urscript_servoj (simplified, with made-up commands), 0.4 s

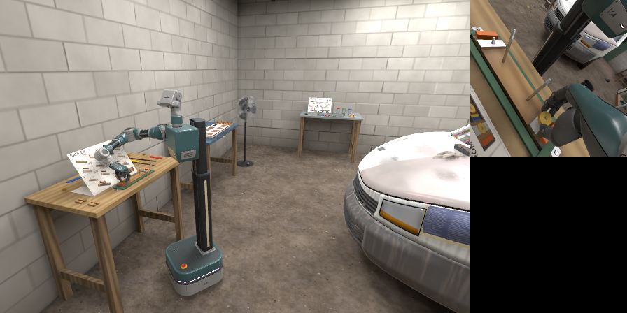R joints 80 52 -92 100 117 -93 -108, 404 -169 45, -1 0 -100, -91 42 1, 19, tips 14 30 124, 25 64 126, 6 64 125, -10 40 61, -21 40 55. Torso joints 694. Base. Camera 595 1578 768, -50 -80 -33, -85 53 0
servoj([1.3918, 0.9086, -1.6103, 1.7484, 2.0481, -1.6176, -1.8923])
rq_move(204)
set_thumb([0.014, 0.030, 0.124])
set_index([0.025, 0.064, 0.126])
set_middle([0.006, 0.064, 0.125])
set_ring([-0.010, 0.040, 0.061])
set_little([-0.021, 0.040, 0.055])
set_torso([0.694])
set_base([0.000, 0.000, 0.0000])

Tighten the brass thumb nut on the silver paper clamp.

servoj([1.3454, 1.1798, -1.5923, 1.9379, 2.0308, -1.1159, -1.2483])
rq_move(244)
set_thumb([0.018, 0.049, 0.118])
set_index([0.022, 0.052, 0.122])
set_middle([0.006, 0.055, 0.122])
set_ring([-0.010, 0.041, 0.056])
set_little([-0.021, 0.041, 0.052])
set_torso([0.696])
set_base([0.000, 0.000, -0.0001])
